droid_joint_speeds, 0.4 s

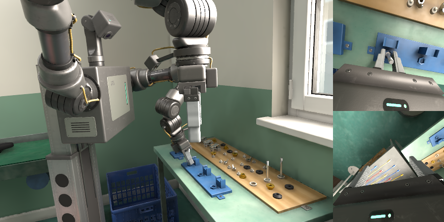R joints -25 138 26 103 -71 39 132, 460 -450 335, 0 0 -100, 0 100 0, 110. L joints 99 -9 -127 125 -74 -21 70, 399 96 27, 33 17 -93, 45 -89 0, 20. Torso joints 676. Base. Camera 481 -899 455, -17 97 -19, 98 16 -7

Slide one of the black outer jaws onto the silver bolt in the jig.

[0.00, -0.01, 0.00, 0.01, 0.00, -0.01, 0.01, 0.00, 0.35, 0.04, 0.16, 0.19, 0.07, 0.30, 0.11, 0.82, 0.004, 0.000, 0.000, 0.000]
